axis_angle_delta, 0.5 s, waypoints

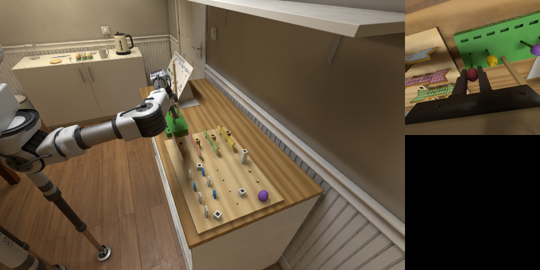R 746 294 938, 26 1 -97, 0 100 1, 23. Base. Camera 561 -578 1498, 29 73 -62, 93 -37 1

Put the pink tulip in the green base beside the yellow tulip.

position: 0.1 -0.1 -2.1; rotation: -0.12 0.99 0.11 0.1; gripper: 1.3
base: 0.0 0.0 0.0
